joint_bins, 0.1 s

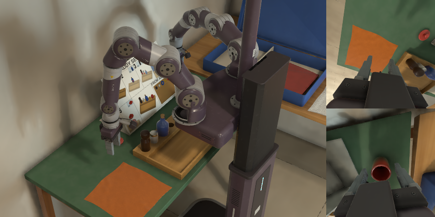R joints 19 75 12 52 0 41 -22, 546 -360 856, -1 0 -100, 5 -100 0, 80. L joints 41 31 16 123 -1 9 -23, 288 387 982, 0 0 -100, 30 -95 0, 48. Torso joints 828. Base. Camera -749 1337 2293, 49 -61 -62, -78 -63 -1

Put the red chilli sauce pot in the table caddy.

128 131 127 125 128 129 128 108 128 128 128 128 128 128 128 131 128 128 128 128
